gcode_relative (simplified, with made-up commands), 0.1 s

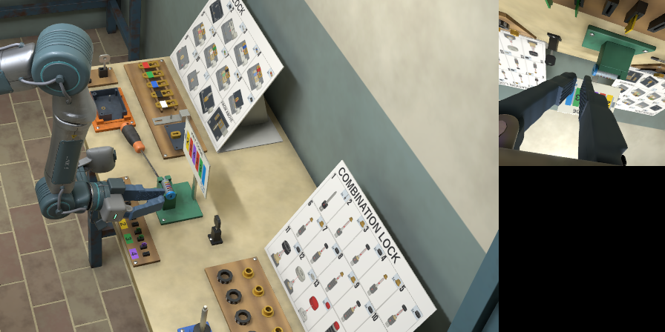R 613 -40 93, 96 12 -27, -12 99 3, 11. Camera 309 -1339 1515, 27 67 -69, 96 -25 12

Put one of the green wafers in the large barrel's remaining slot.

G91 G1 X-10.7 Y-12.3 Z-9.2 A-0.5 B0.2 C-0.3 S7.0
